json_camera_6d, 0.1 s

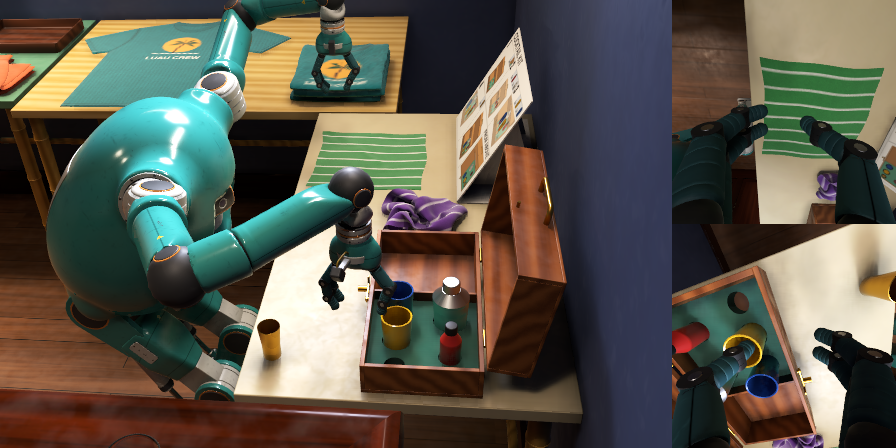R 40 138 1368, 7 82 57, -93 -16 34, 65, tips 0 -42 145, 12 41 147, -12 40 147. L 1 -354 1995, 6 82 57, 99 2 -14, 35, tips 0 27 145, 12 -26 146, -12 -26 146. Base. Camera 1825, -6 -82 -57
{"right": {"position": [0.040, 0.138, 1.368], "rotation": [-0.369, 0.549, -0.750, -0.927, -0.158, 0.341], "gripper": 0.065, "thumb": [0.000, -0.042, 0.145], "index": [0.012, 0.041, 0.147], "middle": [-0.012, 0.040, 0.147]}, "left": {"position": [0.001, -0.354, 1.995], "rotation": [0.124, -0.577, 0.808, 0.991, 0.023, -0.135], "gripper": 0.035, "thumb": [0.000, 0.027, 0.145], "index": [0.012, -0.026, 0.146], "middle": [-0.012, -0.026, 0.146]}, "base": [0.000, 0.000, 0.000]}

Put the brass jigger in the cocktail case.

{"right": {"position": [-0.015, 0.144, 1.373], "rotation": [-0.295, 0.560, -0.774, -0.953, -0.114, 0.281], "gripper": 0.066, "thumb": [0.000, -0.042, 0.145], "index": [0.012, 0.040, 0.147], "middle": [-0.012, 0.041, 0.147]}, "left": {"position": [0.001, -0.354, 1.995], "rotation": [0.124, -0.577, 0.807, 0.991, 0.023, -0.135], "gripper": 0.036, "thumb": [0.000, 0.027, 0.145], "index": [0.012, -0.026, 0.146], "middle": [-0.012, -0.026, 0.146]}, "base": [0.000, 0.000, 0.000]}
